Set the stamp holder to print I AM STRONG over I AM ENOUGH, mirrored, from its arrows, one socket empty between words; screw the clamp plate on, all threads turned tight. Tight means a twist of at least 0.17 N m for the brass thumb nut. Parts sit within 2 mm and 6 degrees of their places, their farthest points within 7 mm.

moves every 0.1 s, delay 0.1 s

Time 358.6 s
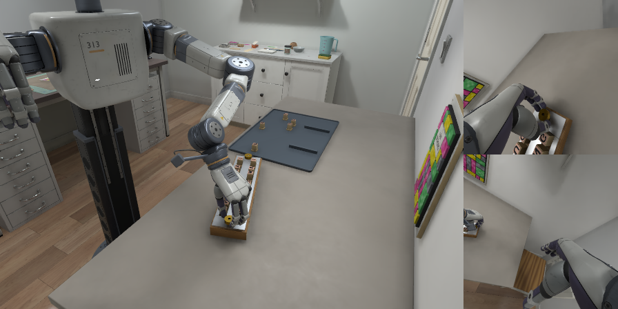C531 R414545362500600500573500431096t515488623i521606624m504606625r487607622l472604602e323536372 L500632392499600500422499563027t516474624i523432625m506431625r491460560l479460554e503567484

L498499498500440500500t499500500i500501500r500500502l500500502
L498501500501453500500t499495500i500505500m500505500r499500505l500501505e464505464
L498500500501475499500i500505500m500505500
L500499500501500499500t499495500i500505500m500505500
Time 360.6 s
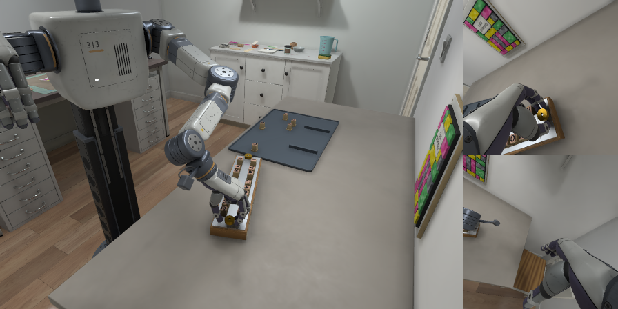C531 R413545361500600500573500431096t515488623i521606624m504606625r487607622l472604602e323536372 L499632391499600500400499495025t515473624i524433625m506432626r490460566l479461560e490569471

L500500501500521500500t500496500i500505500m500500499
L500500501500538500500t500496500i500505500
L500500501500551500500t500499500i499501500m500502500e535491536
L500500501500555500500t500494498i499503499m500504499r500500499l500500499
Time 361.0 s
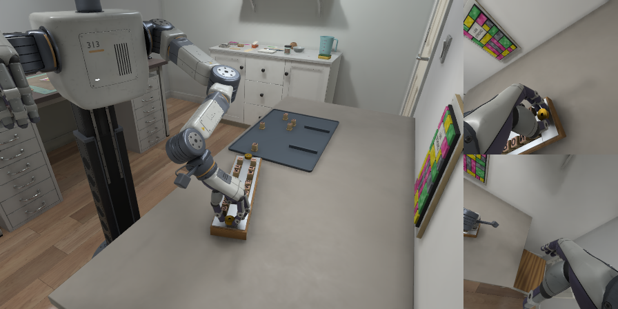C531 R414545362500600500573500431096t515488623i521606624m504606625r487607622l472604602e323536372 L499632391500600500405500532020t516469625i524436626m506432625r490460566l479461560e500568481

L501500501500552500500t500489496i499505498m500506498r500500497l500500497
L501500501500538500500t500494498i500503499m500502499r500500499l500500499e518491525
L501499500499519501500t500501500i500500501m500499500r500500501l500500501
L501499500499501501500t499503501i500497501m500496501
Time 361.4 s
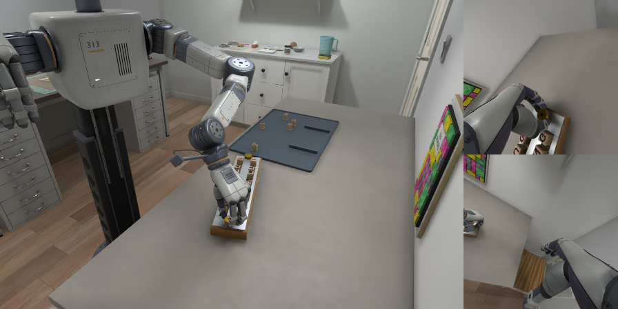C531 R414545362500600500573500431096t515488623i521606624m504606625r487607622l472604602e323537372 L499632392500600500443500582019t516469624i524436625m507434625r490460564l479461558e508565491

L501499500500487500500t499505501i500495500m500495500
L500500500500471500500t499507500i500493499m500495500
L499501499500454500500i500496499m500499500e477508469
L499501498500443500500t500501500i499500500m500503501
